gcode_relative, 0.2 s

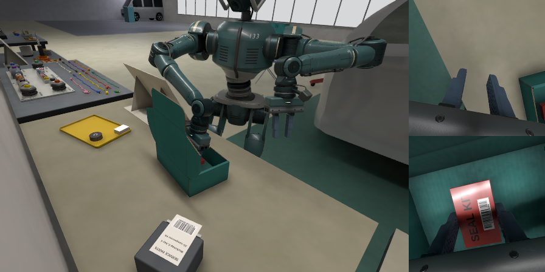R 536 -51 50, 17 -13 -98, -57 -82 1, 54. L 482 244 203, 20 12 -97, 46 -89 -2, 32. Base. Camera 1157 215 554, -81 -28 -51, -35 94 3

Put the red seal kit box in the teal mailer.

T1 G91 G1 X0.1 Y0.3 Z-19.9 A0.0 B0.0 C0.0 S51.0
